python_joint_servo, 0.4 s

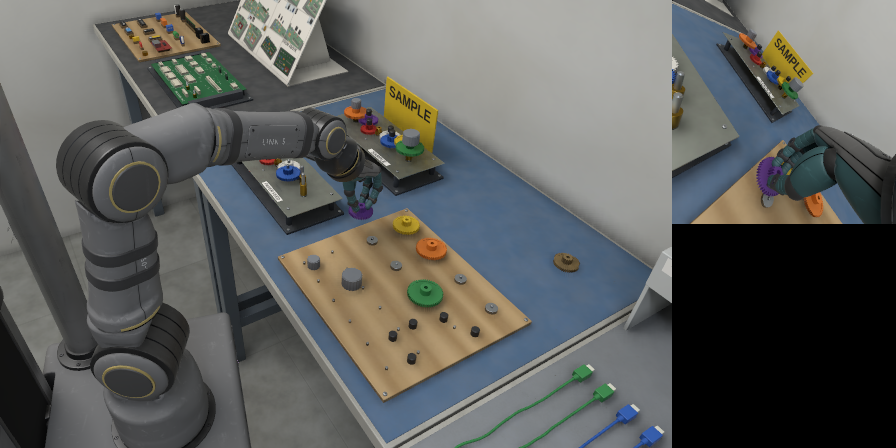R joints 18 -1 49 112 -4 32 7, 428 238 67, 0 0 -100, 89 46 0, 8, tips 13 29 104, 20 50 105, 5 50 106. Torso joints 362. Base. Camera 179 -505 669, 20 74 -64, 97 -25 1
arm.servo_j([0.306, -0.022, 0.861, 1.959, -0.064, 0.555, 0.129])
arm.gripper.move(0.008)
arm.move_thumb(0.013, 0.029, 0.104)
arm.move_index(0.020, 0.050, 0.105)
arm.move_middle(0.005, 0.050, 0.106)
torso.move(0.362)
base.move(0.000, 0.000, 0.000)

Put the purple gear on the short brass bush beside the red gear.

arm.servo_j([0.102, 0.093, 1.014, 1.719, -0.439, 0.809, 0.607])
arm.gripper.move(0.000)
arm.move_thumb(0.013, 0.037, 0.102)
arm.move_index(0.020, 0.047, 0.104)
arm.move_middle(0.005, 0.046, 0.104)
